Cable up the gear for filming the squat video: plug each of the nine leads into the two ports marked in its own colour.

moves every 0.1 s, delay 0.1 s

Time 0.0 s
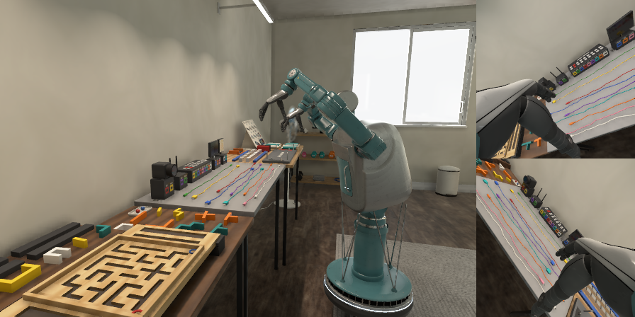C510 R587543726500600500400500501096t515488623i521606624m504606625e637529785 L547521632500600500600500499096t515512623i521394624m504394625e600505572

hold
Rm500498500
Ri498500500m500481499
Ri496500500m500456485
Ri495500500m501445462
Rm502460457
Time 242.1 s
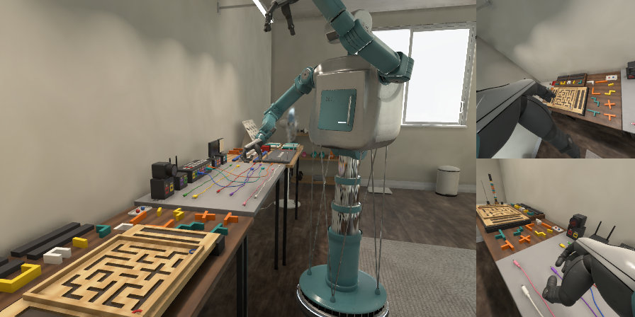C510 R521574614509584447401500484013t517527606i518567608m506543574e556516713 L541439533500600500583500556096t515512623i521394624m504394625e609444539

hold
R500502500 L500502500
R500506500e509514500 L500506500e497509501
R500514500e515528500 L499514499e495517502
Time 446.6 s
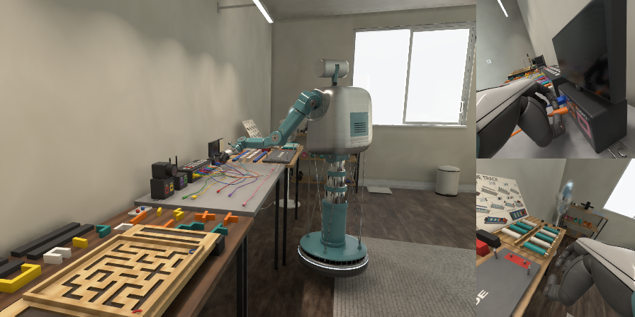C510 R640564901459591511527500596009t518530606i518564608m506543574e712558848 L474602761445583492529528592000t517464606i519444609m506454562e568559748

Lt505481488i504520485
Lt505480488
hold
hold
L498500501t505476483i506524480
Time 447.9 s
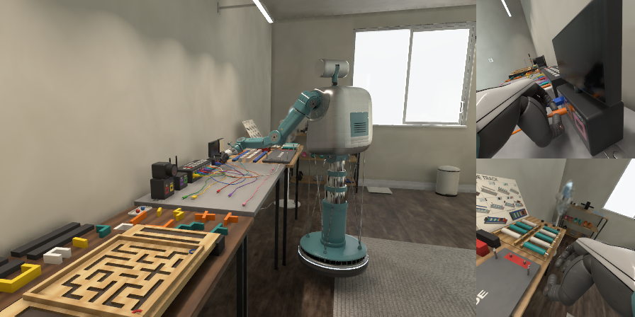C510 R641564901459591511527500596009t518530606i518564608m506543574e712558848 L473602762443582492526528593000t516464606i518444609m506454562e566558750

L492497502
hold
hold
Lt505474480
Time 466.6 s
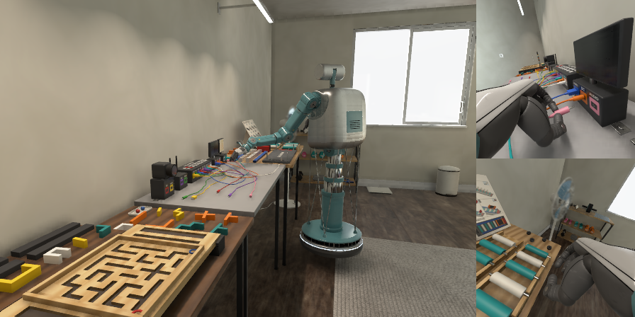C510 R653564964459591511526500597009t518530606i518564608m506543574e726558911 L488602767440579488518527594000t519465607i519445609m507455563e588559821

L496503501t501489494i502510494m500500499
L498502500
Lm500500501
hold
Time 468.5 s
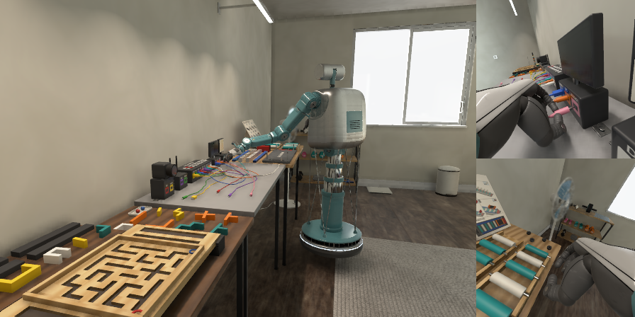C510 R653564964459591511526500597009t518530606i518564608m506543574e726558911 L479603770440580492524527593001t518465607i519445609m507454562e582556816

L496498501500501500500
L496499502500501500500
L496499502t502487493i503513492
L497499501t502485491i503515490
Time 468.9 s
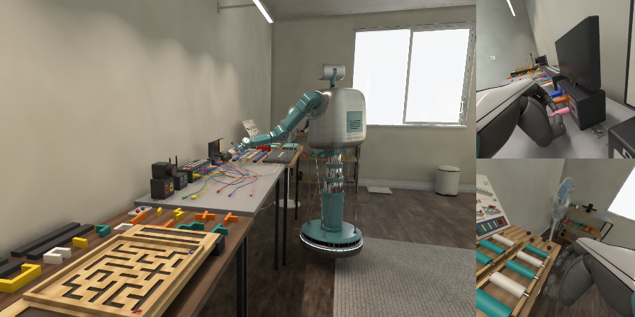C510 R654564964459591511526500597009t518530606i518564608m506543574e726558911 L478602770440580492525528593001t518465607i519445609m507454562e581556816

Lt503483490i504516489
Lt503481488i504518487
Lt503479486i505520485
Lt503478485i505521484
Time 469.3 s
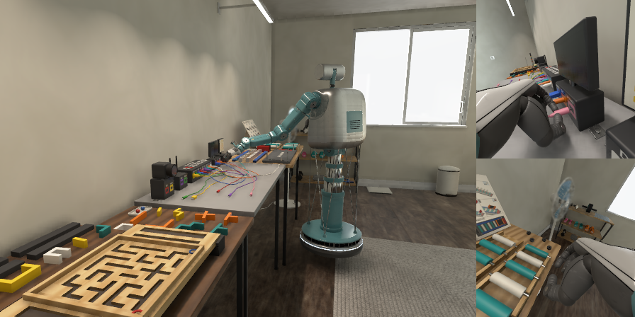C510 R654564964459591511526500597009t518530606i518564608m506543574e726558911 L477602770440580492525528593001t518465607i519445609m507454562e581556816

hold
Lt503478486
hold
Lt504476483i506523481
L498500501500499501500t504474481i506525479
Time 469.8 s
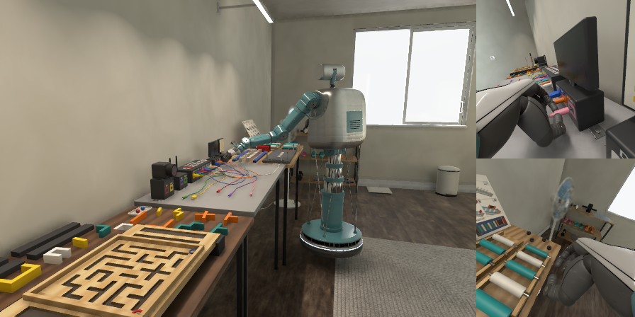C510 R654564964459591511526500597009t518530606i518564608m506543574e726558911 L477602770440580492525528593000t518465607i518445609m507454562e581556816

L497499501500499502500t504473480i506525478
L496499501500499502500
L495498501
L494498502500499502500
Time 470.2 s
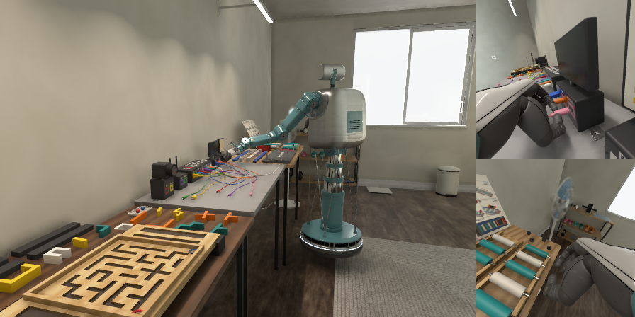C510 R654564964459591511526500597009t518530606i518564608m506543574e726558911 L477602770439579491523528593000t517465607i519444609m507454562e581556815

L493498502
L493498502501499502500
L493497502
L493497501500499501500
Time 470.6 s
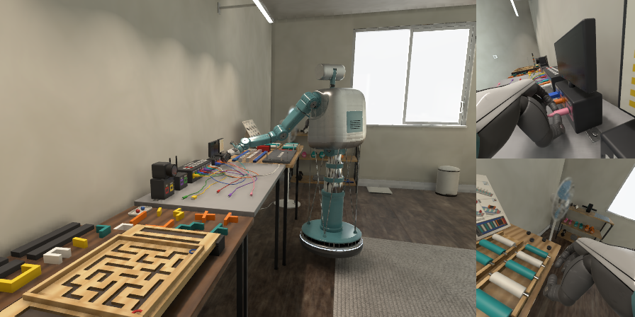C510 R654564964459591511526500597009t518530606i518564608m506543574e726558911 L476602771438578491521528594000t517465607i519444609m507454562e580555814

L492496501
L493496501500500502500
L493496501
L493496501500500501500
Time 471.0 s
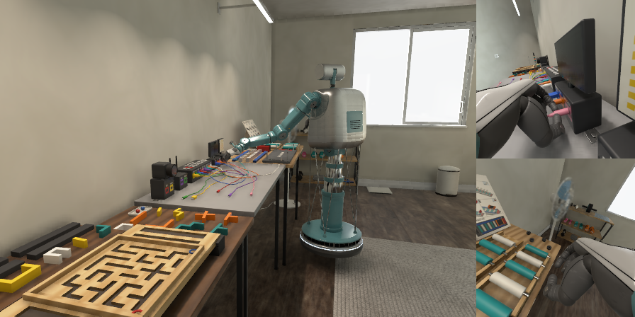C510 R654564964459591511526500597009t518530606i518564608m506543574e726558911 L475602771437577491520528594000t516465607i519444609m507454562e580555814

hold
hold
L496498501t502485491i503515490
L499499500t501500500i500501500
Lt500501500i500499500
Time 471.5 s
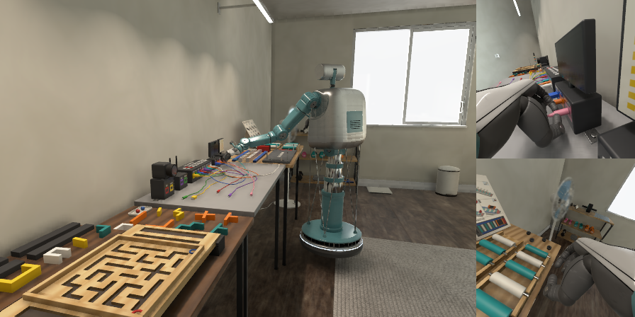C510 R654564964459591511526500597009t518530606i518564608m506543574e726558911 L475602771437577491520528594000t516465607i519444609m507454562e580556814

Lt500502500i499498500
L500499500t500502500i500498500
L502498500t500503500i500497500
L504494500t500507501i499492499m500501504
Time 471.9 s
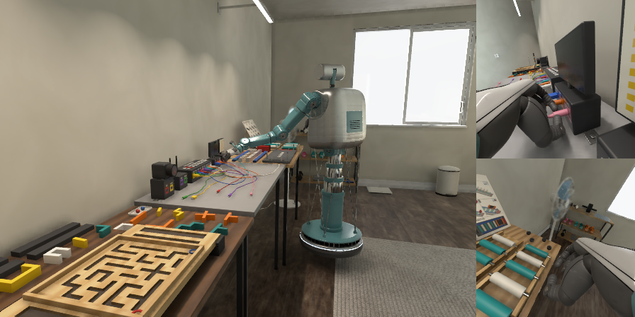C510 R653564964459591511526500597009t518530606i518564608m506543574e726558911 L475602771437577491520528594004t516467607i518442609m507454562e580556814

L507488498t501504500i499494499m500501506
L513482496501500499500t501501499m500500506
L519478494502500499500t501498499m500500506e511498526
L527473493504499498500m500501505e514498527
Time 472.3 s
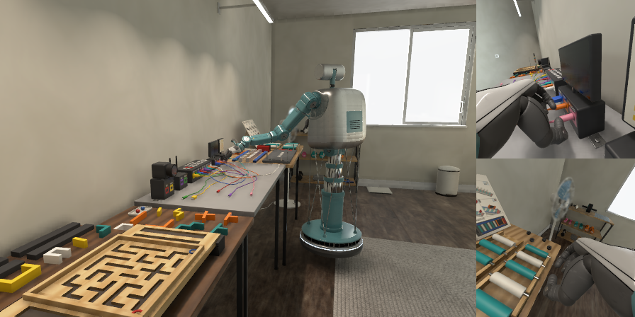C510 R653564964459591511526500597009t518530606i518564608m506543574e726558911 L479596770437577492520527594011t517472607i517436608m507455568e584556822

L533469491506499497500i500500499m500501504e516501521
L538467489509499495500m500501503
L541468488511500494500
L539471489511500494500
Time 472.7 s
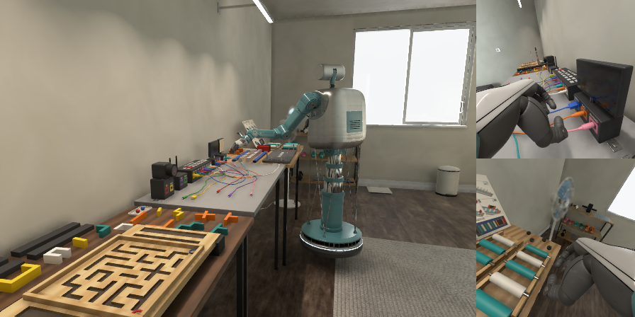C510 R653564964459591511526500597009t518530606i518564608m506543574e726558911 L494583766441581499520515597009t517470606i518436608m507457574e590556829

L534476491510500495500
L524484494507500496500
L515490496504500497500
L507495497502500498500
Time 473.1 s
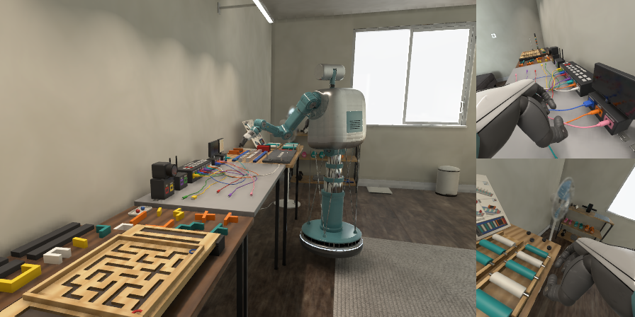C510 R653564964459591511526500597009t518530606i518564608m506543574e726558911 L508574763446584510521501598009t517470606i518436608m507457574e590556830

hold
hold
hold
L503501500500502500500t500503500i500497500
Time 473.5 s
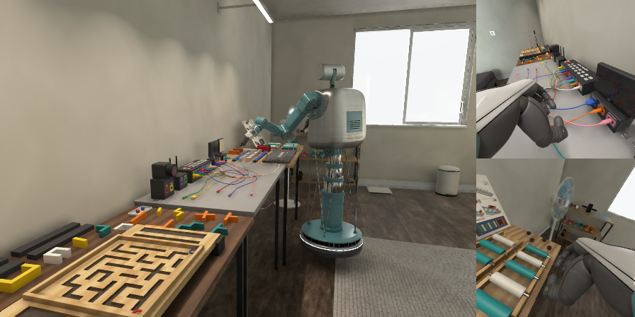C510 R653564964459591511526500597009t518530606i518564608m506543574e726558911 L508573763447584511521500598009t517470606i518436608m507457574e590555830

L507503499500505501500
L513506499500509501500i500498500
L517509499501513501500
L521510498501516501500
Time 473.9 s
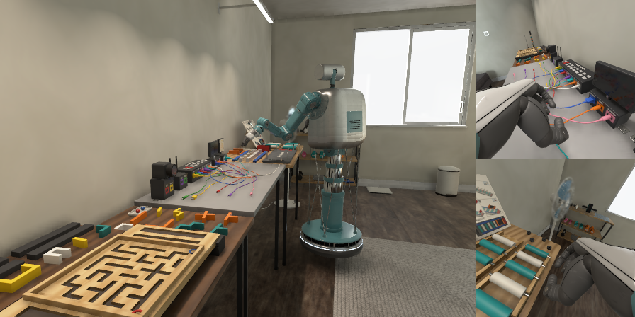C510 R653564964459591511526500597009t518530606i518564608m506543574e726558911 L513576763448583518533500594013t517473606i518433608m507457574e595560826

L524511498501518501500
L525511498501519501500
L525511498501520501500e522515477
L525512498501520501500e513509485
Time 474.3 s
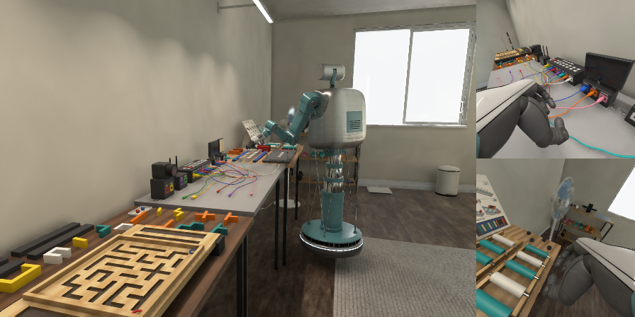C510 R654564964459591511526500597009t518530606i518564608m506543574e726558911 L524580763454583532557500582013t517473606i518433608m507457574e605568817

L525512498501520501500e507505489
L525511499501519501500e510506484
L525511499501519501500e516508477
L526512498502520500500e519509473
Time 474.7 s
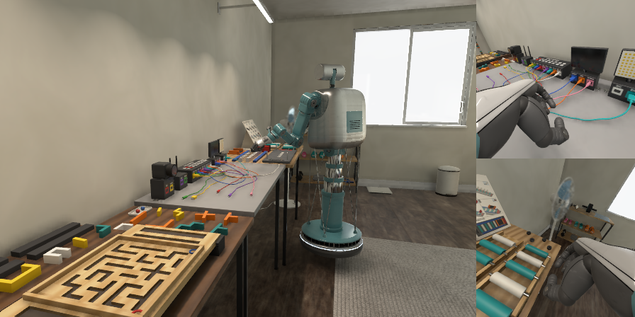C510 R653564964459591511526500597009t518530606i518564608m506543574e726558911 L535585762464582545578500562013t517473606i518433608m507457574e610571810

L525511498502520500500
L524511498502519501500
L525512499502519501500
L525512499501520500500
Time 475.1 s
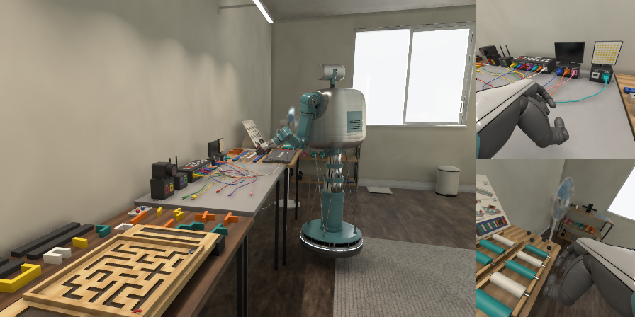C510 R653564964459591511526500597009t518530606i518564608m506543574e726558911 L546590762477580556593500538013t517473606i518433608m507457574e618573799

L525511499501520500500
L524511498502519500500
L524512498502519500500
L525512499501519500500
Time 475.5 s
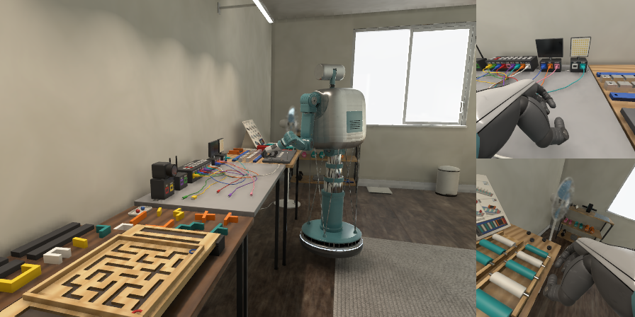C510 R653564964459591511526500597009t518530606i518564608m506543574e726558911 L556594762492579561599500513013t517473606i518433608m507457574e624573789

L524511499501519500500e518496474
L522510499501518500500e520495472
L519509499501515500500e518494475
L514507500501510499500e513494482
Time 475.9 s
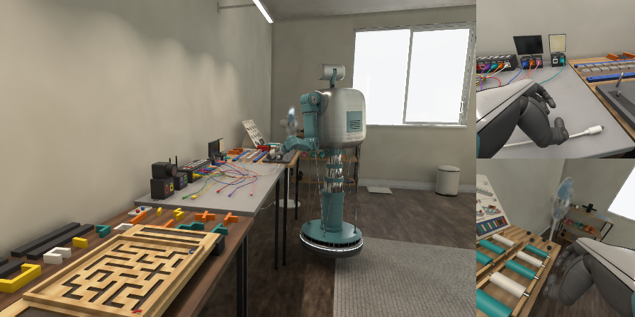C510 R654564964459591511526500597009t518530606i518564608m506543574e726558911 L568599761510578562599500483013t517473606i518433608m507457574e632572778

L509504500501506499500e509495488
L504502500501503500500e504498494
L501501500500501500500
hold
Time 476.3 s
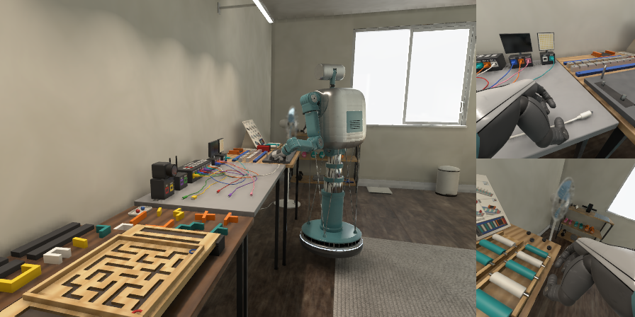C510 R654564964459591511526500597009t518530606i518564608m506543574e726558911 L570601761514577562597500478013t517473606i518433608m507457574e634570775

hold
hold
hold
hold
Le507497493
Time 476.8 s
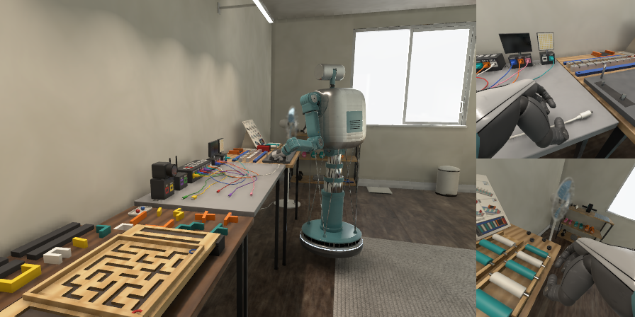C510 R653564964459591511526500597009t518530606i518564608m506543574e726558911 L570600761514578561597500478013t517473606i518433608m507457574e634570775

Le519491482
Le526486473
Le526482470
Le524479469
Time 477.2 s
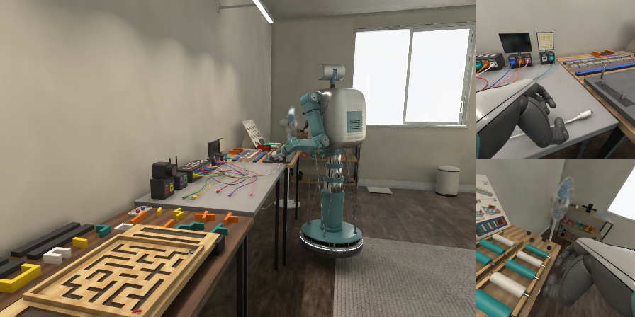C510 R654564964459591511526500597009t518530606i518564608m506543574e726558911 L570600761515578561597499477013t517473606i518433608m507457574e643565765

Le520476468
Le517474468
Le513472468
Le509470468
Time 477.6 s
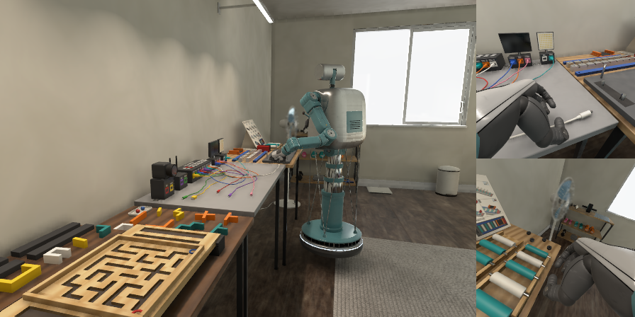C510 R653564964459591511526500597009t518530606i518564608m506543574e726558911 L570600761515578561597499477013t517473606i518433608m507457574e651554751

Le505468469
Le501467470
Le497468472
L500501502e497478482
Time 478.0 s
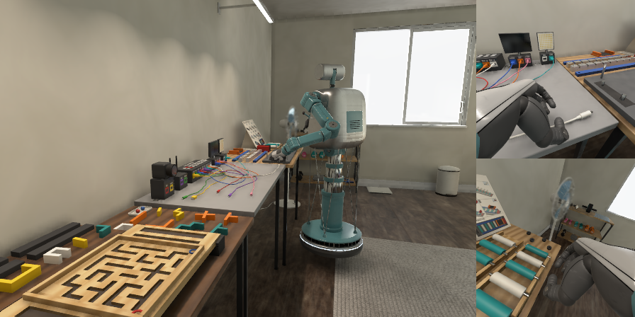C510 R654564964459591511526500597009t518530606i518564608m506543574e726558911 L570600761515578561597499478013t517473606i518433608m507457574e651540738

L501503506e500492494
L502506512
L503509517
L504511522500499501500
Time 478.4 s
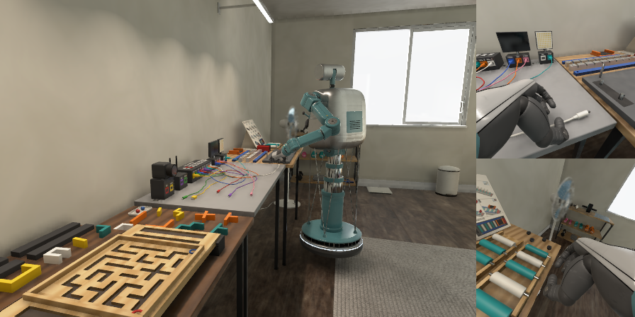C510 R653564964459591511526500597009t518530606i518564608m506543574e726558911 L571603766514578561597499478013t517473606i518433608m507457574e652539738

L504513525
L504513524500499500500
L503512520
L503511514
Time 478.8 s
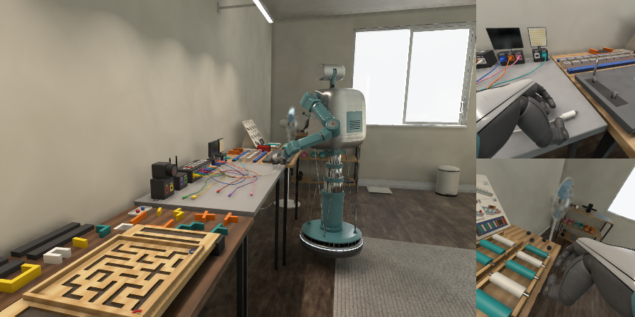C510 R653564964459591511526500597009t518530606i518564608m506543574e725558911 L573609776513578561598500479013t517473606i518433608m507457574e654543742

L502510509e498502501
L501507504e498499499
L500505501e498501500
Le500501501
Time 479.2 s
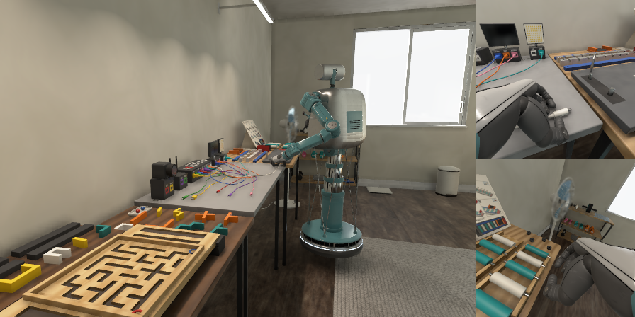C510 R654564964459591511526500597009t518530606i518564608m506543574e726558911 L573611778513578562598500479013t518473606i518433607m507457574e653543742

hold
hold
hold
Lt500496500i500503500
Lt500495500i500504500
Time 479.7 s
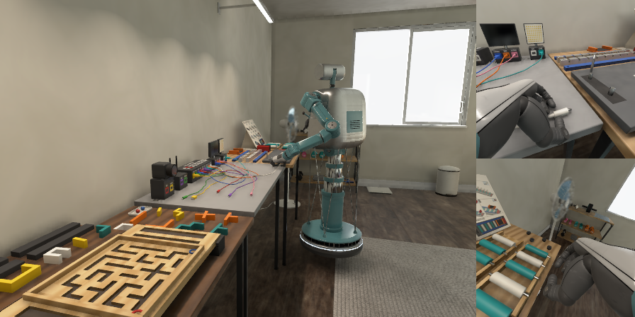C510 R654564964459591511526500597009t518530606i518564608m506543574e726558911 L573611778513578561598500479012t518473606i518433607m507457574e653543742

Li500504500
Li500504500
Li500504501
Lt499498501i500504501
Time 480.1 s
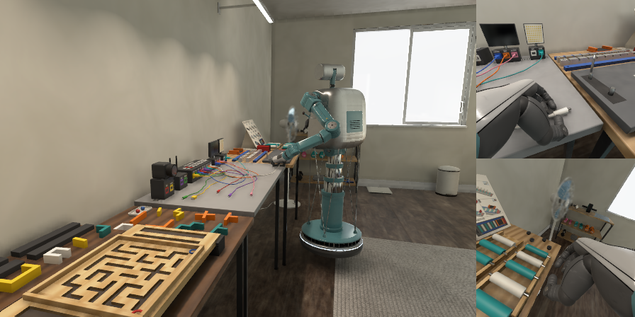C510 R654564964459591511526500597009t518530606i518564608m506543574e726558911 L573611778513578561598500479005t518468606i518438607m507457574e653543742

Lt499498500i500504500
Lt500502500i501505500
L501502501i501505500
Li500502500
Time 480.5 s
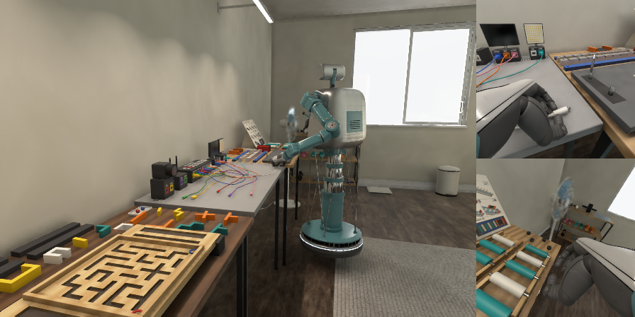C510 R653564964459591511526500597009t518530606i518564608m506543574e726558911 L573611778513578561598500479003t518469606i519444608m507457574e653543742

Lt500494498i501504497m500500499
Lt501485494i502511493m500500497
Lt502478489i504517488
Lt502479488i503518488m500500497
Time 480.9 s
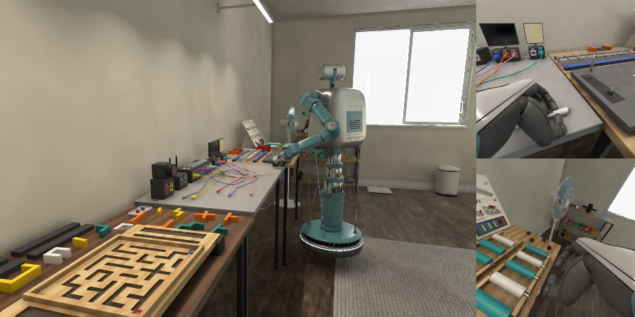C510 R654564964459591511526500597009t518530606i518564608m506543574e726558911 L573612778513578561598500479000t518466606i519444607m507457572e653543742

Li503519487m500500497
L500500499t502479488i504519487m500500497
L500497500t502479487m500500497
L500493500i504520486m500500497
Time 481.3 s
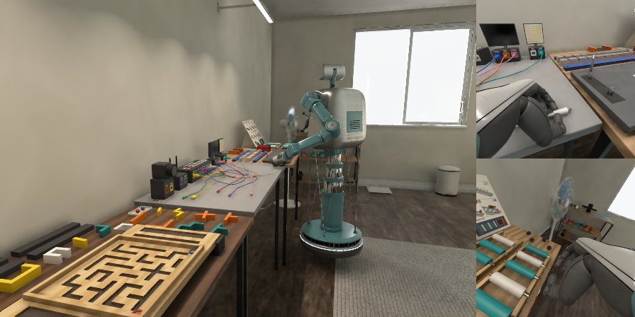C510 R653564964459591511526500597009t518530606i518564608m506543574e726558911 L573611778513578561598500479000t518465606i519444608m507456568e654543742

L500488500t502481488i504518487m500500497
L500484499t502485491i503515490m500500497
L500484500t501489494i502511493m500500497
L500488500t501490495i502510494m500500497
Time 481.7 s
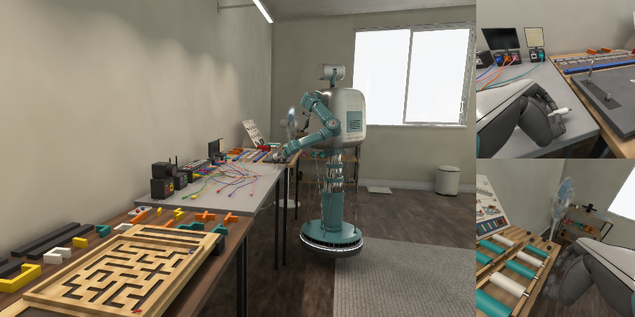C510 R653564964459591511526500597009t518530606i518564608m506543574e726558911 L573605778513578561598500479000t518465606i519444608m507456565e655540740

L500492500m500499498
hold
L500499500
hold
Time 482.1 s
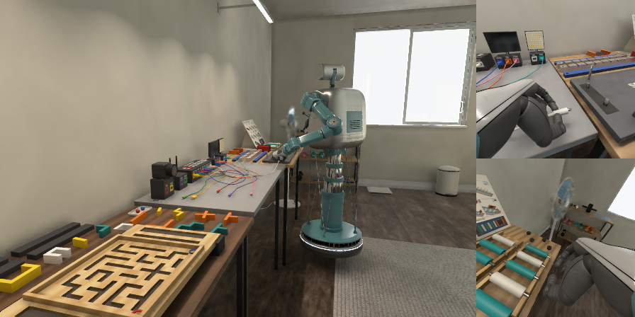C510 R653564964459591511526500597009t518530606i518564608m506543574e726558911 L573603778513578561598500479000t518465606i519444608m507455562e655538739

hold
L498497500502498500500
L495494501503496499500
L492489501504494498500
L489484502506491497500
L485480503509488496500
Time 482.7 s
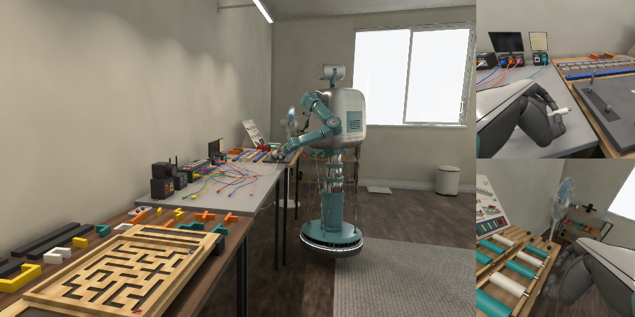C510 R653564964459591511526500597009t518530606i518564608m506543574e726558911 L570598779509573567599498488000t518465606i519444608m507455562e655538739

L482479503510486496500
L481480504509484497500
L481482504509483497500e499494495
L481484504508483498500e497493494
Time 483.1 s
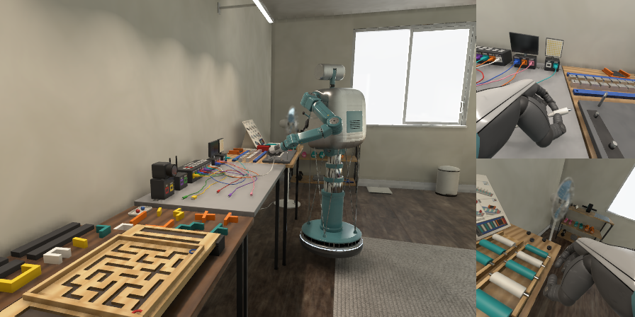C510 R653564964459591511526500597009t518530606i518564608m506543574e726558911 L563590781499564576600494507000t518465606i519444608m507455562e655536737

L480487504507483498500e495494494
L480488504507483498500
L481489504508483498500
L480489505507482499500
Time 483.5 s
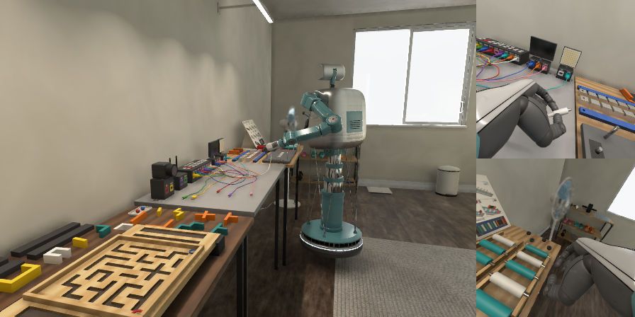C510 R653564964459591511526500597009t518530606i518564608m506543574e726558911 L554585782481556580595489530000t518465606i519444608m507455562e653534735

L479491506506482499500
L477494504505482498500e504546540
L477498504503482496500e496543540
L476501504502482495500t501489494i502511493e489538538
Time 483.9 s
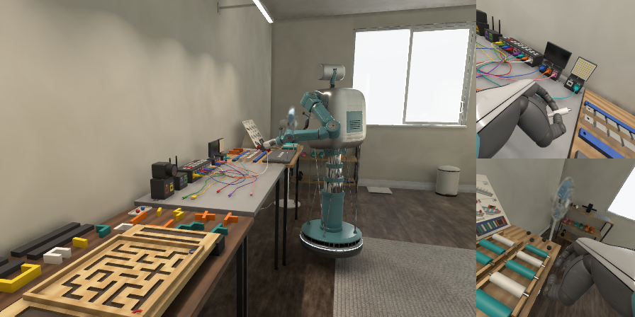C510 R654564964459591511526500597009t518530606i518564608m506543574e726558911 L544581785462550578584483552000t518465606i519444608m507455562e654551749

L476503504501482495500e483533535
L476503505501482495500e479529532
L475503505501482495500e475525530
L475503505501483495500t501490495i501510494e472521527
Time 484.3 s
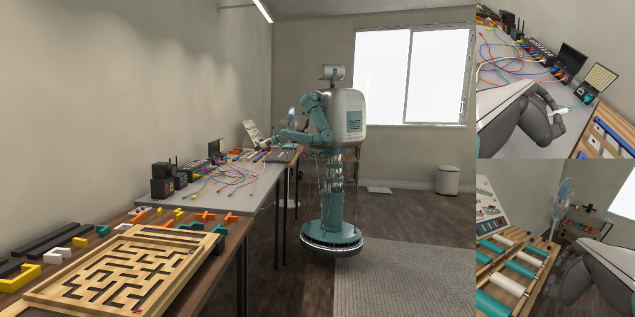C510 R654564964459591511526500597009t518530606i518564608m506543574e726558911 L533582786447552567566476571000t518465606i519444608m507455562e645564763

L475504505501483495500t502488493i502512492e470517523
L475505505501484494500t501490495i502510494e466512515
L473507506501486493500t501489494i502511493e461507505
L471511506501489491500t501490495i502510494e455501497
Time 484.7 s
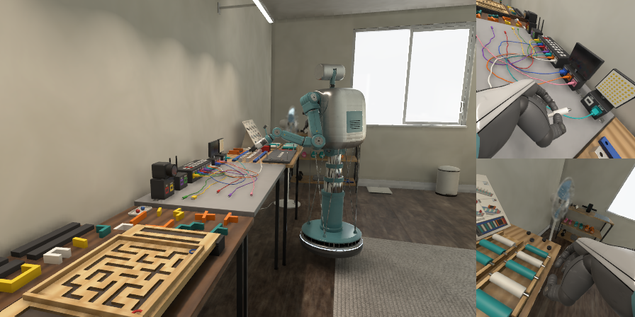C510 R654564964459591511526500597009t518530606i518564608m506543574e726558911 L522584788437556554545469584000t518465606i518444608m507455562e631569770

L470515505501492489500e452499499
L469517505500494487500t501489494i502511493e452499507
L469519506501495486500t502487493i503513492e452497513
L470519507501496486500t502485491i503515490
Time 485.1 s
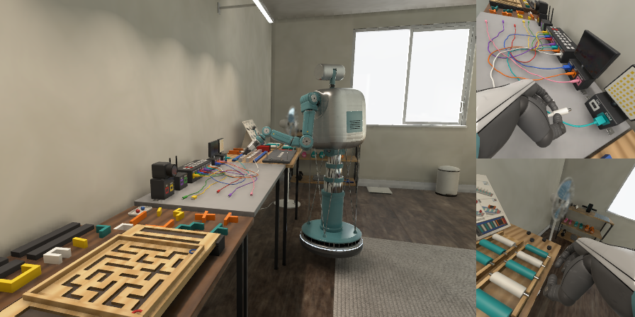C510 R653564964459591511526500597009t518530606i518564608m506543574e726558911 L509591790441565548529462588000t518465606i518444608m507455562e610568772

L471518506501497488500t503483490i504516489
L475516505501498491500t503481488i504518487
L478514505501498494500t503479486i505520485
L483511504
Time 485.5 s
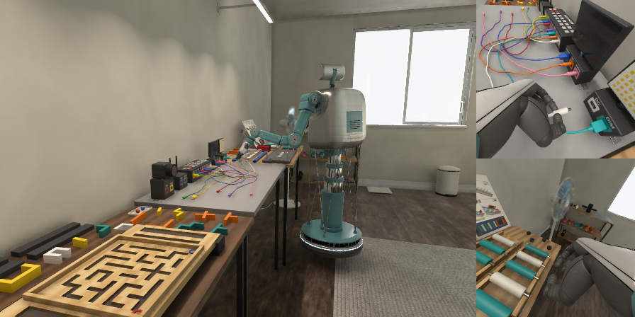C510 R653564964459591511526500597009t518530606i518564608m506543574e726558911 L497599792450573547519457588000t518465606i519444608m507455562e595565778

L488509503
L492506502t502481488i504519487
L495504502t502485491i503515490m500499499
L498502501t501489494i502512493
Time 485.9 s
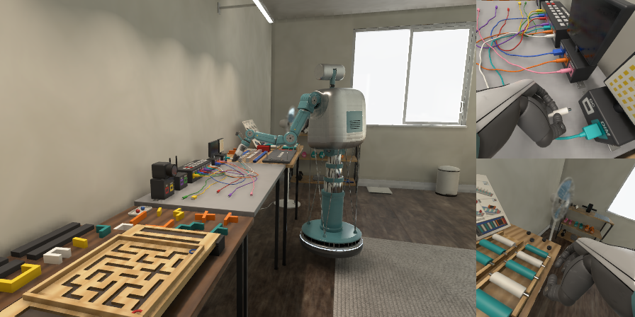C510 R653564964459591511526500597009t518530606i518564608m506543574e726558911 L492602794451574546518456588000t518465606i519444608m507455562e592564780

Lt501491495i502510494
hold
Lt502490494m500500501
hold
